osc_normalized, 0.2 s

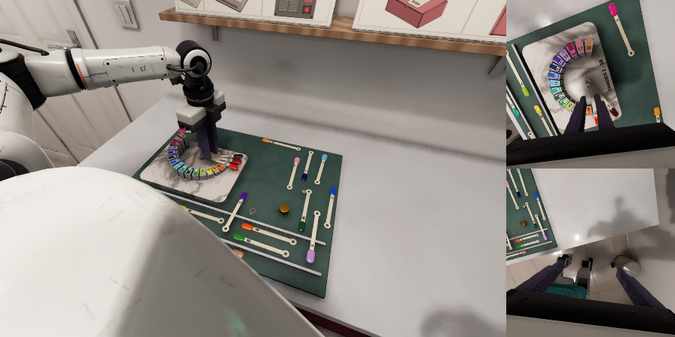R 326 -152 301, 0 0 -100, 0 -100 0, 128. L 395 477 65, 0 0 -100, 98 22 0, 21. Base. Camera 128 55 502, 50 48 -72, 69 -73 0

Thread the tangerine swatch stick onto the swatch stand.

[0.000, 0.000, 0.000, 0.000, 0.000, 0.000, -1.00, -0.029, -0.185, 0.059, -0.001, -0.003, -0.470, 0.67, 0.000, 0.000, 0.000]
